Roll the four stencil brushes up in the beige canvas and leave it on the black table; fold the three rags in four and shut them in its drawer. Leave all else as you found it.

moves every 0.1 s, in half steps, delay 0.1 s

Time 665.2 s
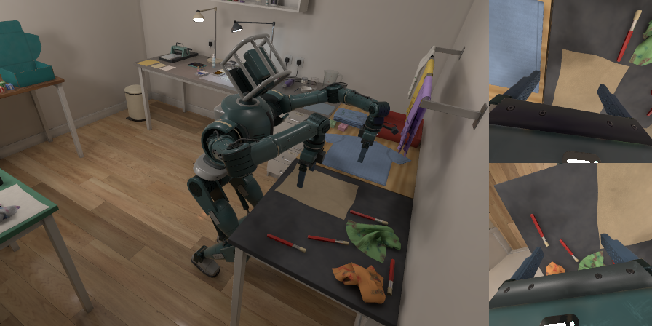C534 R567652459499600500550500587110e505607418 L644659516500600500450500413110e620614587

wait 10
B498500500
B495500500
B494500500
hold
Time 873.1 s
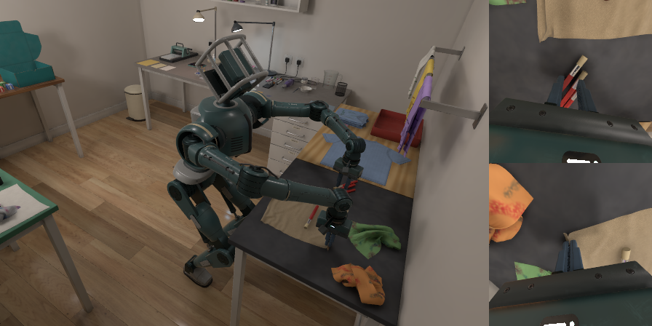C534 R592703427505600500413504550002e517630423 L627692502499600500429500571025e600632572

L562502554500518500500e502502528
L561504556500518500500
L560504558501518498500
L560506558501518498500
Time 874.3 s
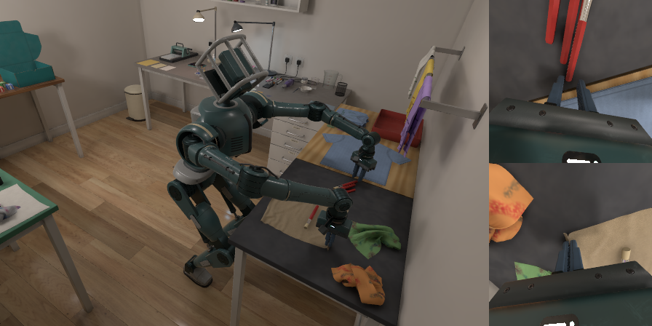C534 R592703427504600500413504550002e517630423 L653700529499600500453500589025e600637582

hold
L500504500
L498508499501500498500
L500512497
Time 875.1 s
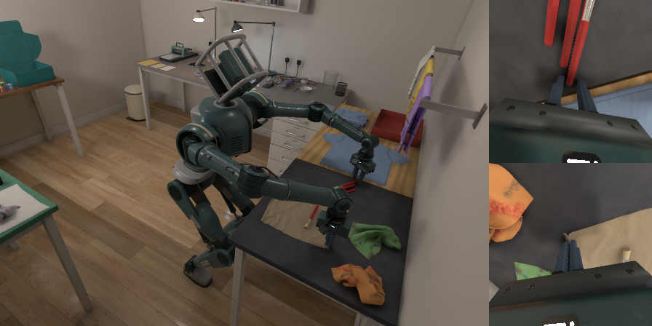C534 R592703427504600500413504550002e517630423 L652704528500600500453500588025e600638581

L500506500
hold
hold
hold
L500500500500500500474
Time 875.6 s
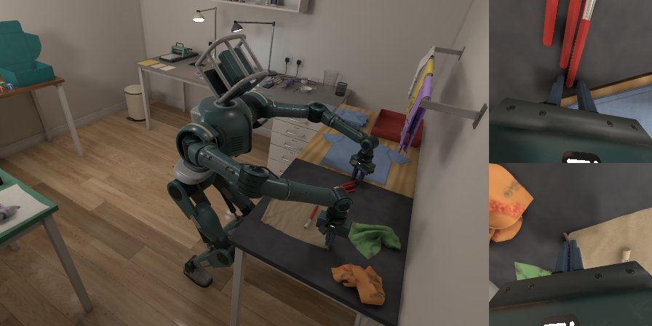C534 R592703427504600500413504550002e517630423 L652704528500600500453500588025e600639581

hold
hold
hold
hold
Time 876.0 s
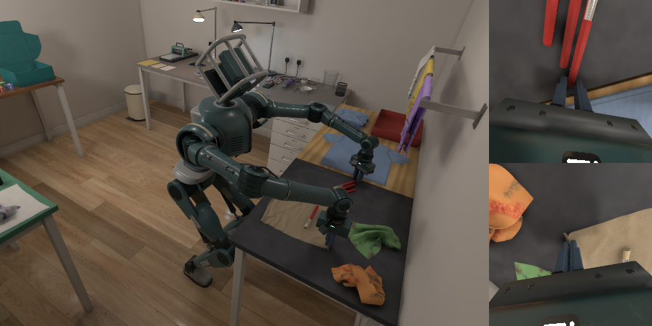C534 R592703427504600500413504550002e517630423 L652704528500600500453500588014e600639581

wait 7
L498478499
L495458496500498500500
L481452486500490500500
L465462473502480501500
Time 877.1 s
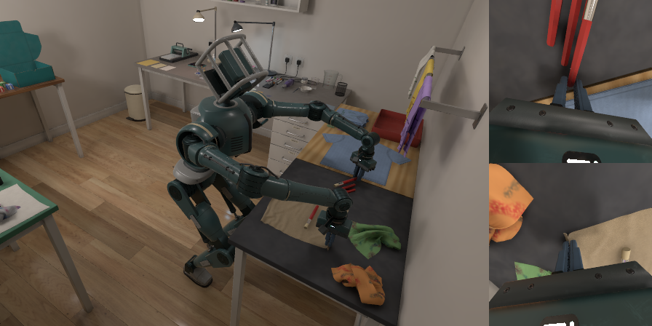C534 R592703427504600500413504550002e517630423 L650696526500600500449500586014e600636582

L452474458502476501500e499478492
L441486448500476500500
L436492444500478500500
L436494444500480500500
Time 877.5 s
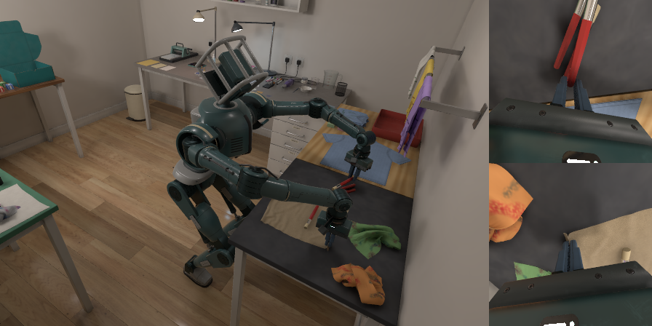C534 R592703427505600500413504550002e516630423 L637693515501600500434500576014e600632580

L438496443500480500500
L439498441499480502500
L439498441500480503500e497490463
L439500441502480501500
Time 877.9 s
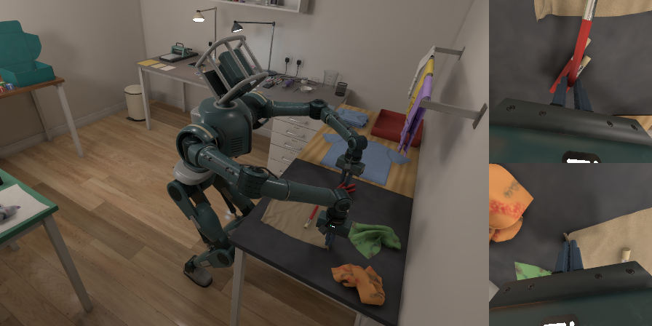C534 R592703427504600500413504550002e516630423 L625692503500600500425500566014e600631573

L440502440500484500500
L442504441500488500500
L442504441500490500500
L441506438500490500500e487498449
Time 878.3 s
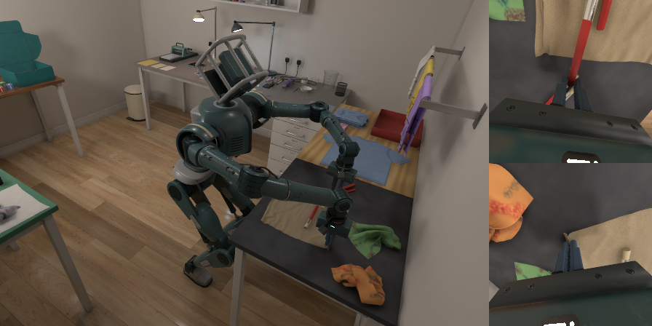C534 R592703427504600500413504550002e517630423 L610693488500600501418500557014e598631563

L444510438499490502500e485500445
L449516441499490502500e484506444
L459530451498492499500
L474540464498494499500
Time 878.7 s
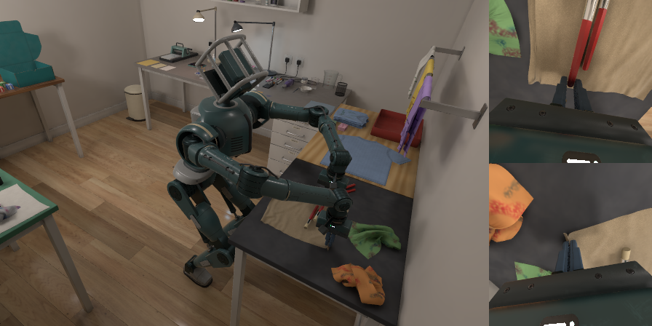C534 R592703427504600500413504550002e517630423 L601697477500600501415500552014e595633551

L490540480
L497536493
L498520499
hold
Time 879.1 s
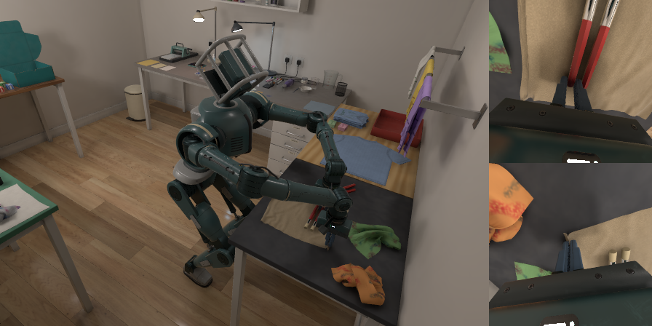C534 R592703427504600500413504550002e517630423 L600704474500600500414500551015e594637548

hold
hold
hold
hold
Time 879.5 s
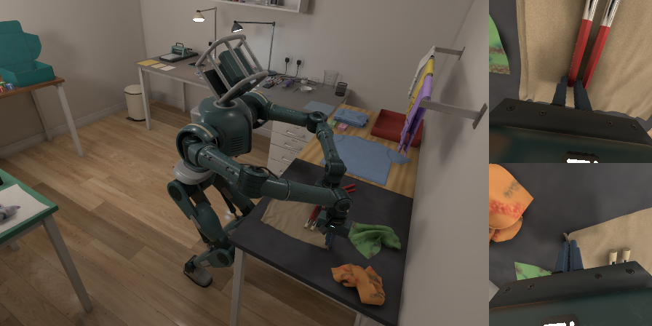C534 R592703427505600500413504550002e517630423 L600704475500600500414500551014e594637548

hold
L502500501502498501510
L502500501502498501505
L500500500500500500500
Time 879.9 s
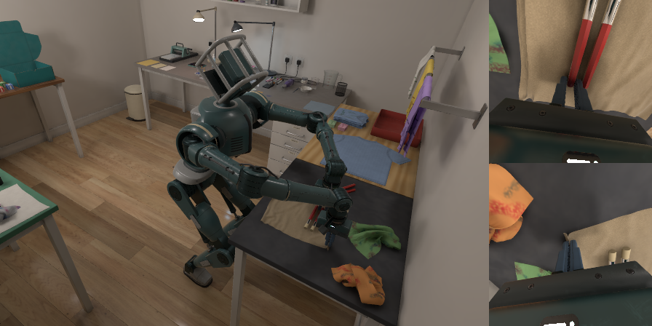C534 R592703427504600500413504550002e517630423 L600704475500600501413499550019e594637548

hold
L502494501
L502486501
L502474504
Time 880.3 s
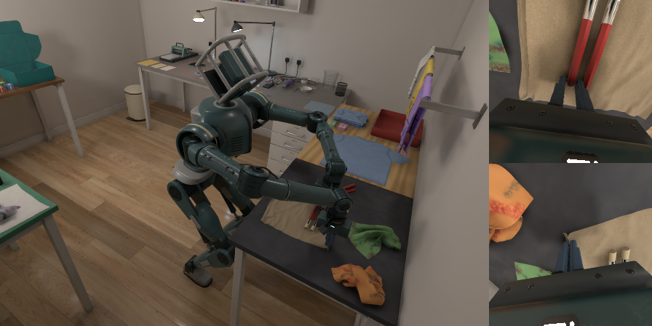C534 R592703427504600500413504550002e517630423 L600702475500600500414500550019e594636549

L503468507500500500503
L504478505
L502492501
hold
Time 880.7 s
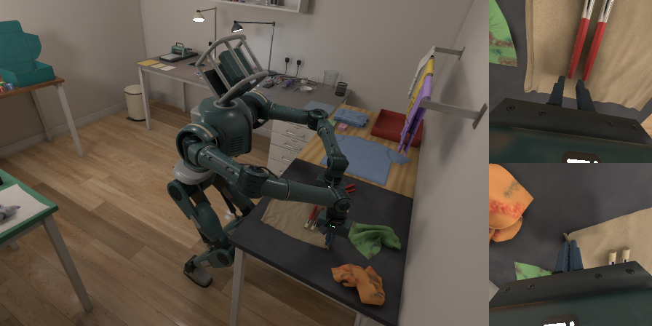C534 R592703427504600500413504550002e517630423 L600698476500600500414500550022e594634550

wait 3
L516494512500504500503
L531486525500508500500
L548480537500510500500e510484537
L554478544500514500500
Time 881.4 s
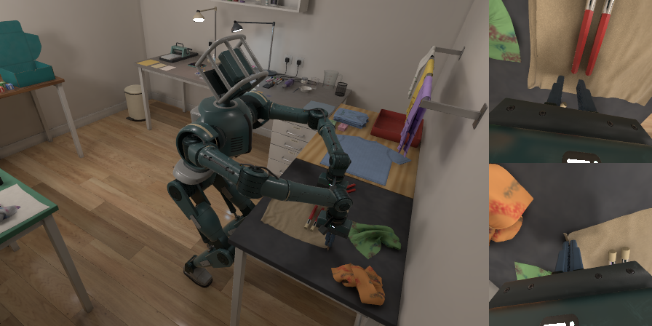C534 R592703427504600500413504550002e517630423 L607696481500600500416500555025e596632554

L561480549500516500500
L561484552500516500500
L560492553500516500500
L559496555500518500500
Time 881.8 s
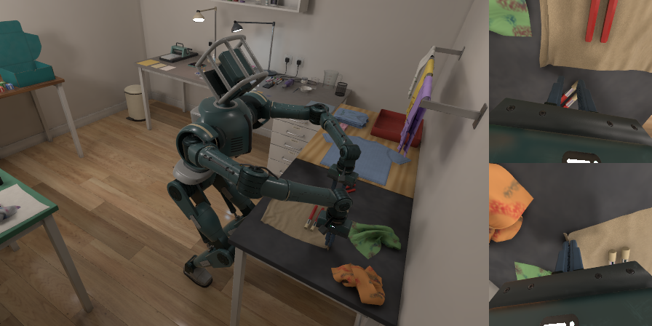C534 R592703427505600500413504550002e516630423 L618692490500600500423500563025e598632564

L559500555500520500500e507498535
L560502553500520500500e505498531
L560502553500520500500e503502530
L558506556500520500500e503504530
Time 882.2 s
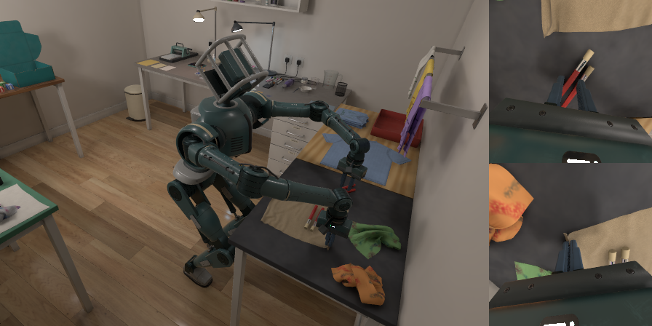C534 R592703427505600500413504550002e517630423 L633692504500600500434500575025e600632571

L556508555500522500500
L554510556500524500500
L545514550500522500500
L535518540500520497500
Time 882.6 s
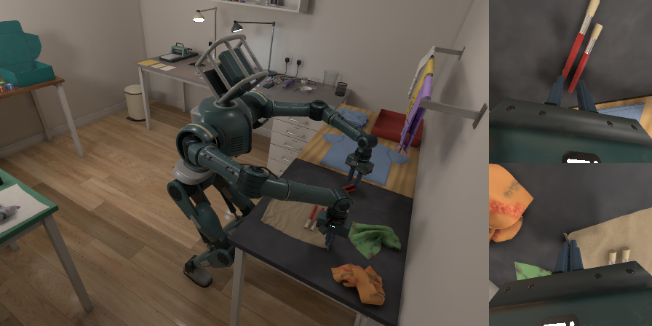C534 R592703427505600500413504550002e517630423 L644695516499600500448500585025e600634576

L521524525500512497500
L508526513500504500500
L502518504
hold
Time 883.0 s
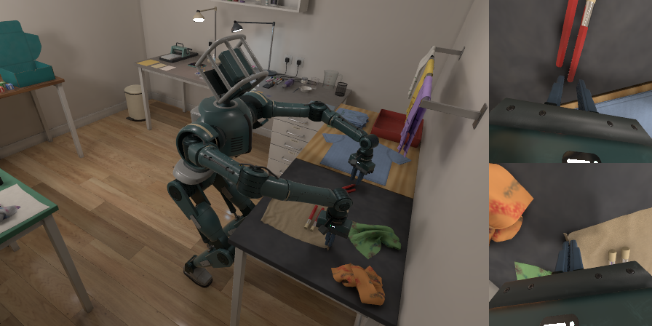C534 R592703427504600500413504550002e517630423 L647699520500600500453500588025e600637578

hold
hold
L500504500
L500508500
L500512500
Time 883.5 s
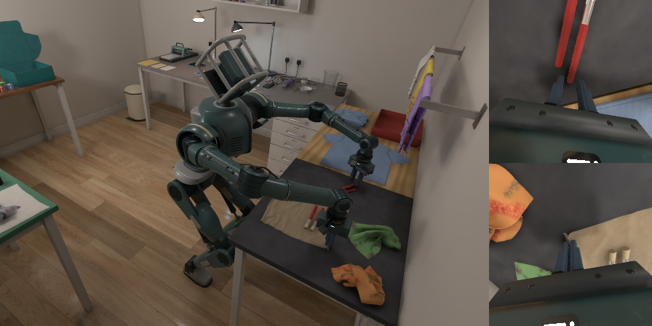C534 R592703427505600500413504550002e517630423 L647700520500600500453500588025e600637578

L500514500
L500514500
L501512498
L501510498
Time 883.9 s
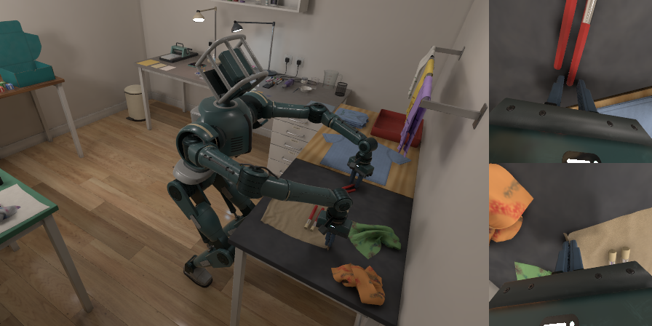C534 R592703427504600500413504550002e517630423 L647703520500600500453500588025e600638578

L500508500
hold
hold
hold
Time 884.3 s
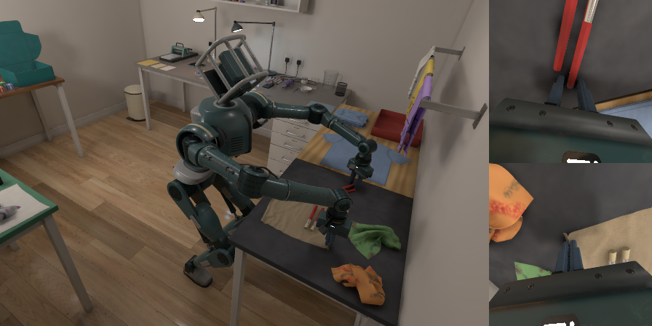C534 R592703427504600500413504550002e517630423 L647704520500600500453500588025e600639578

L500500500500500500474
hold
hold
hold
hold
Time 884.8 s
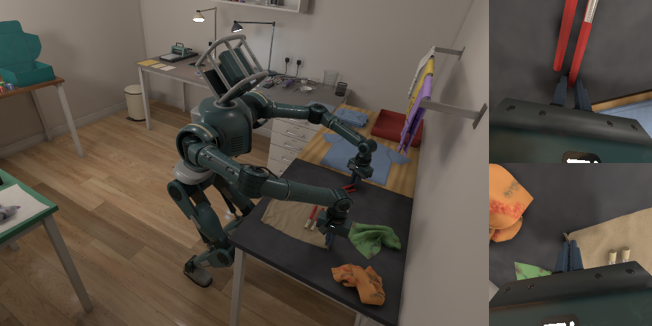C534 R592703427504600500413504550002e517630423 L647704520500600500453500588014e600639578

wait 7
L498478499
L495458496
L487452488501490498500e499472502
L473462476500480500500e500472493
